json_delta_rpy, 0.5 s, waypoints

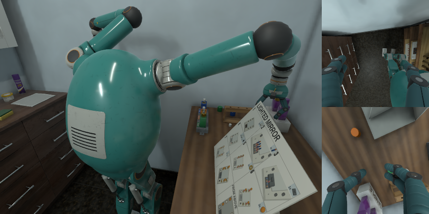R 256 -621 170, 0 0 -100, 18 98 0, 41, tips 0 -29 146, 12 29 147, -12 28 147. L 283 329 319, 0 0 -100, 0 -100 0, 126, tips 0 75 145, 12 -74 147, -12 -74 147. Base. Camera -564 -470 559, 81 38 -45, 42 -91 -3

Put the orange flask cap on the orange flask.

{"right": {"position": {"x": -107.3, "y": -55.3, "z": -48.4}, "rotation": {"roll": -0.1, "pitch": 0.3, "yaw": 0.0}, "thumb": {"thumb_x": 0.0, "thumb_y": -0.1, "thumb_z": 0.0}, "index": {"index_x": 0.0, "index_y": 0.1, "index_z": -0.1}, "middle": {"middle_x": 0.0, "middle_y": 0.1, "middle_z": -0.2}}, "left": {"position": {"x": 0.1, "y": 0.1, "z": -0.3}}, "base": {"forward": 0.0, "left": 0.1, "turn_left": 0.0}}
